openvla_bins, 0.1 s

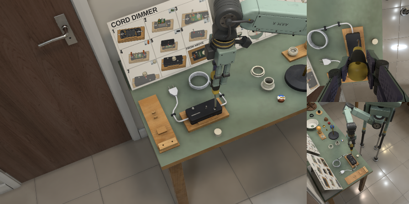R 206 -83 926, 8 59 81, 21 78 -59, 31. Base. Camera 966, -15 -58 -80

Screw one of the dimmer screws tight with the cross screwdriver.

128 126 125 127 125 124 0 128 128 128
